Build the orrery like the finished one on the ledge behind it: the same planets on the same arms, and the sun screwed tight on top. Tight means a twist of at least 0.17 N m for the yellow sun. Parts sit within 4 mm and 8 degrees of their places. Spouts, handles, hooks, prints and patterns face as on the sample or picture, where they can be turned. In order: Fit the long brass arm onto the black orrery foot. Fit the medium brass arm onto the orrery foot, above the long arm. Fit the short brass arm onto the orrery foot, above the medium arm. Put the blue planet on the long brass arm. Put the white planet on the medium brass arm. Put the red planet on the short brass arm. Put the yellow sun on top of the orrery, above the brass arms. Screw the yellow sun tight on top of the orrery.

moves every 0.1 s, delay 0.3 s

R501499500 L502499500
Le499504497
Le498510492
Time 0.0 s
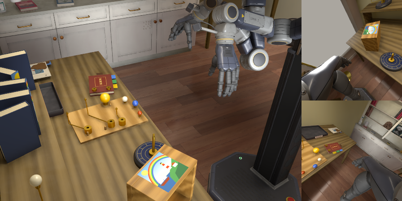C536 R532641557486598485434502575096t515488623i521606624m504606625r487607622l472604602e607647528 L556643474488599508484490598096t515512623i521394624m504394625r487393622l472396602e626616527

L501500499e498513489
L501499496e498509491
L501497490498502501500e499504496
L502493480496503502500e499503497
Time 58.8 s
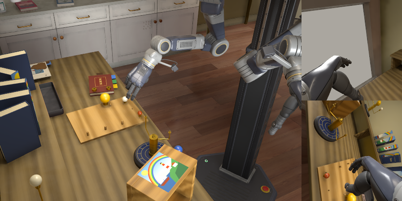C536 R480683517464591518454499411039t515519624i524574625m506573625r490540566l479539560e575647567 L576618373466585461472531591096t515512623i521394624m504394625r487393622l472396602e587629480

R485522532500515501500
R492519519500510501500
R497514507501505501500
R500507501
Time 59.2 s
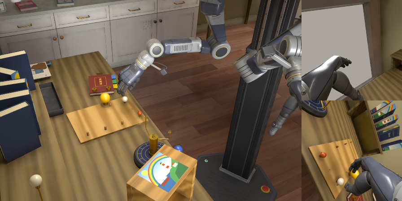C536 R471692537471592528430500428039t515519624i524574625m506573625r490540566l479539560e576648563 L576618373466585461473531591096t515512623i521394624m504394625r487393622l472396602e587629480

R501502500500500500500
hold
hold
hold
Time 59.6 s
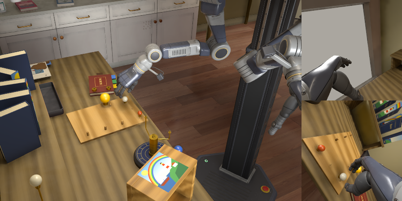C536 R469698540473591530426500433039t515519624i524574625m506573625r490540566l479539560e576649561 L576618373466585461472531591096t515512623i521394624m504394625r487393622l472396602e587629480

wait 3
R502499500
hold
R501499500
hold
hold
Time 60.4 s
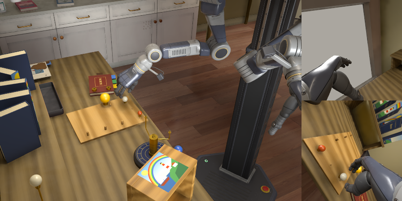C536 R469698540473591530426500433039t515519624i524574625m506573625r490540566l479539560e576649561 L576618373466585461473531591096t515512623i521394624m504394625r487393622l472396602e587629480

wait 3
R501504500
R501509500t500504500i500497500m500497500
R501513500i500499500m500498499
R501514501t501510499i499496500m500495499r500500498l500501498
R501511501t500504500i500496500m500496500r499500500l501500500
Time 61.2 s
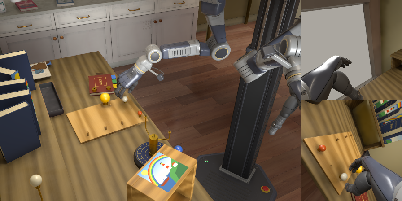C536 R469699540473591530426500433039t515520624i524574625m506573625r490540566l479539560e576649561 L576618373466585461472531591096t515512623i521394624m504394625r487393622l472396602e587629480

R501507500t500503500r500500501
R501504500t499502501i500496501m500497501r500500501l500500501
Rt500503500i500496500m500496500
Rt500504500i500495500m500495500
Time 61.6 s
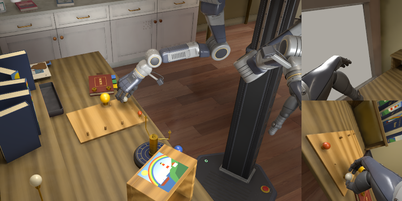C536 R469704540473591530426500433026t515527624i524569625m506568625r490540565l479539559e576649561 L576618373466585461473531591096t515512623i521394624m504394625r487393622l472396602e587629480

Rt500502500i500494500m500495500
Rt500500499m500501500
Rt501509497i499497498m500497498r500500499l500500499
Rt502520494i499495497m500493496r500500497l500500497
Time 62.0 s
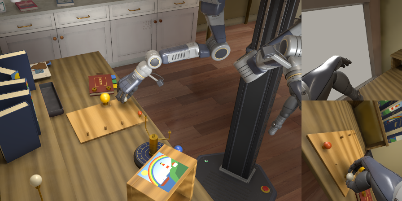C536 R469705540473591530426500433021t515529625i524564625m506565626r490540566l479539560e576649561 L576618373466585461472531591096t515512623i521394624m504394625r487393622l472396602e587629480

Ri499494497l501500497
R501498500t501516495i499493498r500500497
R502493500i498492498m499492497r500500497l501501498
R502487498l501501498
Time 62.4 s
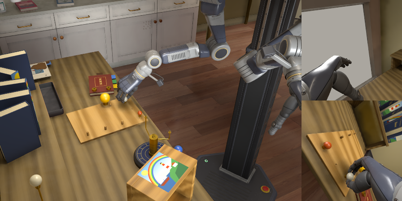C536 R469705540473591530426500433018t515531624i524564625m507564625r490540564l478539558e576649561 L576618373466585461473531591096t515512623i521394624m504394625r487393622l472396602e587629480

R505484491500499500500r500500497l500500498
R509481481500498500500l500500498
R514477468500498500500t501515496r500501497l500500498
R518474458500497500500
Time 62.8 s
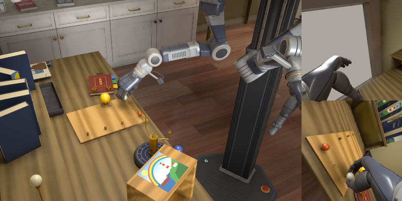C536 R470701538473591530426500433018t515531624i523564625m506564625r490540560l479540555e576649561 L576618373466585461473531591096t515512623i521394624m504394625r487393622l472396602e587629480

R520473453500496500500r500501498l500501498
R521473451500496500500
R521473450500496500500t501516494i499491497r499501499
R521474450500496500500t500515495i499492498l500501499
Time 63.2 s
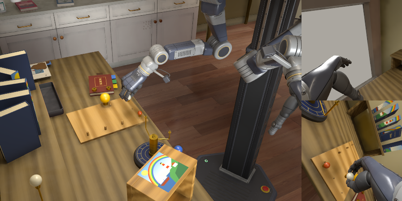C536 R476692524471591529429500430018t515531624i523564625m506564625r490541558l479540553e577648562 L576618373466585461472531591096t515512623i521394624m504394625r487393622l472396602e587629480

R521474449500496500500r500501499
R521475450500496500500r500502499
R521476451499496500500
R520479455499497500500
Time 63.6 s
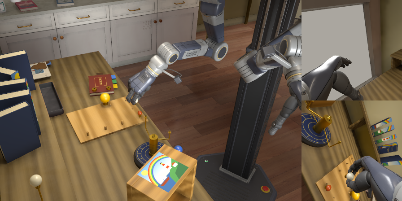C536 R484680502469591528433500426018t515531624i524564625m506564625r490542557l478542551e572650560 L576618373466585461472531591096t515512623i521394624m504394625r487393622l472396602e587629480

R516485463500497500500
R512492473
R507500486500499499500
R503505495
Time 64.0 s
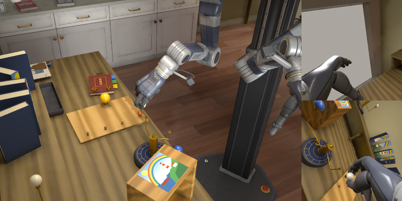C536 R493671481468591525437499422018t515531624i523564625m506564625r490543556l478542551e563653551 L576618373466585461472531591096t515512623i521394624m504394625r487393622l472396602e587629480

R501505500
hold
R501500501
hold
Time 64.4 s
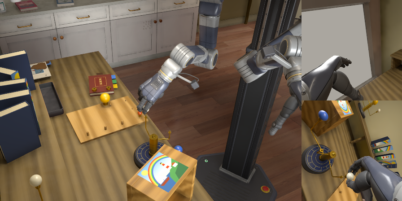C536 R495671475468591525438500422018t515531624i523564625m506564625r490543556l478542551e560654546 L576618373466585461473531591096t515512623i521394624m504394625r487393622l472396602e587629480

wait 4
R501503501
R501506502
R501507502
R500506501
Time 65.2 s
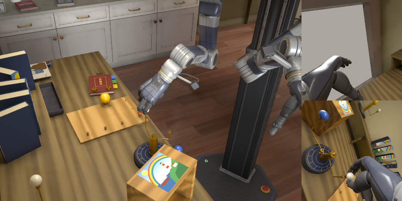C536 R495672475468591525438500422018t515531624i523564625m506564625r490543556l478542551e560654546 L576618373466585461472531591096t515512623i521394624m504394625r487393622l472396602e587629480

R500506502
R500506503
R501507503
R501507503t501516495i499491497
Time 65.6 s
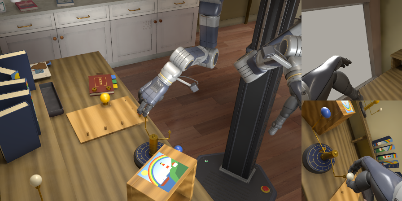C536 R495675475468591525438500422018t515531624i523563625m506564625r490543556l478542551e561654547 L576618373466585461472531591096t515512623i521394624m504394625r487393622l472396602e587629480

R501506502t501518494i499490497m500491497
Rt501521493i499489496m500490496
Rt502522492i498489496m500489496
hold
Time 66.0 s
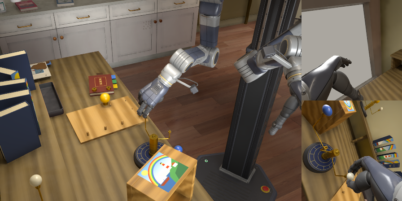C536 R495677476468591525438500421017t514531624i524563625m506564625r490543556l478542551e562654549 L576618373466585461472531591096t515512623i521394624m504394625r487393622l472396602e587629480

hold
R498499500
R496497498t503523492i498489496
R495500498
R495503500
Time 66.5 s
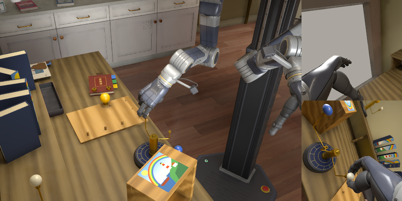C536 R495677476468591525438500422017t514531624i524563625m506564625r490543556l478542551e562654549 L576618373466585461472531591096t515512623i521394624m504394625r487393622l472396602e587629480

R498504501t504523492
R500505502
hold
L500500500
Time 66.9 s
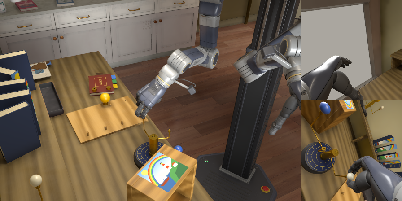C536 R492677475468591525438500422017t513531624i523562625m506564625r490543556l478542551e561654547 L576618373466585461473531591096t515512623i521394624m504394625r487393622l472396602e587629480

hold
hold
R501505502
hold
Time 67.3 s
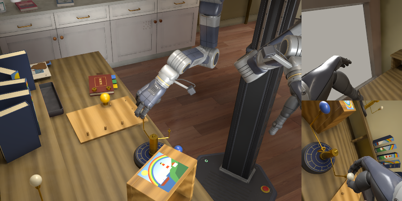C536 R492677475468591525438499421017t513531624i523562624m506564625r490543556l478542551e561654547 L576618373466585461472531591096t515512623i521394624m504394625r487393622l472396602e587629480

Rt504518495i499492498m500491497
R500504501t501506498i500497499m500497499
R500503501t500499500i500501500m500501500
R501502502t500498500i500502500m500502500
R501500502t500497500i500504500m500504500
R501499501t500496500i500504500m500504500
R500497501t501493500i500509500m500507500r500498504l500498504
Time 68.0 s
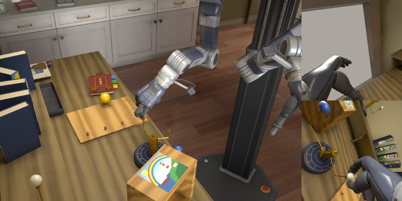C536 R492677475468591525438500422020t513529624i524563625m506565625r490543556l478542551e561654547 L576618373466585461472531591096t515512623i521394624m504394625r487393622l472396602e587629480

R501490501t502494500i500506500m500505500r500499503l500499503
R501482501t502499501i500501501m500501501r500498506l501498505
R501474504r500499504l500500503
R500471508r500500504l500500503
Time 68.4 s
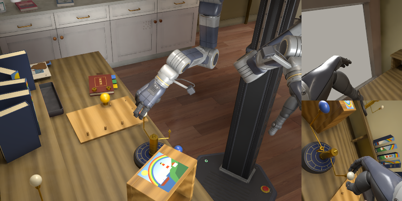C536 R492676476468591525438500422035t514522624i524572625m506572625r490542559l478541553e561654547 L576618373466585461473531591096t515512623i521394624m504394625r487393622l472396602e587629480

R499479516r500500502l500500502
R498492525r500500502
R497509534r500500502l501500501
R496522539r500500502l501500501
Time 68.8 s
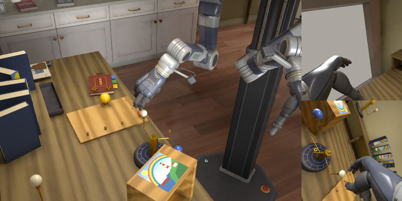C536 R492666478468591525438500421032t515523625i524570626m506571626r490541563l478540557e560654544 L576618373466585461472531591096t515512623i521394624m504394625r487393622l472396602e587629480

R496530542r500499501
R496534543r500499501l500499501
R496538542
R496540538
